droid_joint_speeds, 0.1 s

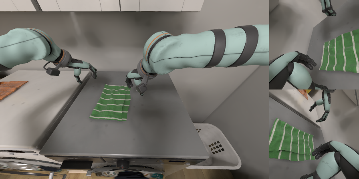R joints 132 56 -91 111 104 -66 61, 530 -3 216, 10 -10 -99, 71 70 0, 55, tips 13 6 105, 18 73 106, 3 73 106. L joints 105 82 -69 101 118 -71 18, 602 227 217, 10 9 -99, -70 71 0, 54, tips 13 -6 104, 18 -73 106, 3 -73 105. Torso joints 120. Base. Head 0 24. Camera 247 1 467, 75 0 -67, 0 -100 0

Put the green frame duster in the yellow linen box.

[-0.09, -0.15, -0.08, -0.09, -0.33, 0.17, 0.65, 0.31, 0.000, 0.000, 0.000, 0.000, 0.010, 0.000, -0.001, 0.010, 0.000, -0.11, 0.06, -0.05, 0.11, -0.11, 0.26, 0.52, 0.31, -0.001, 0.010, 0.000, 0.001, -0.016, 0.000, -0.001, -0.016, 0.000, 0.000, 0.000, 0.000, 0.00, 0.00, 0.00]
